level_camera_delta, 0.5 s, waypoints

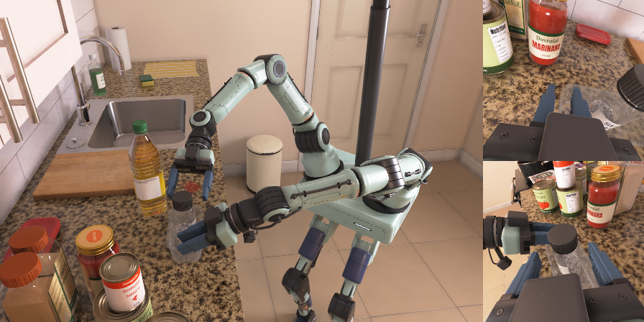R -139 555 755, -12 41 -90, -99 0 13, 78. L -137 611 640, -90 44 -8, -12 -8 99, 28. Camera 689, 0 52 85, 100 1 0

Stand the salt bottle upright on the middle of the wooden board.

R492526455499499500500 L495509500500499500472
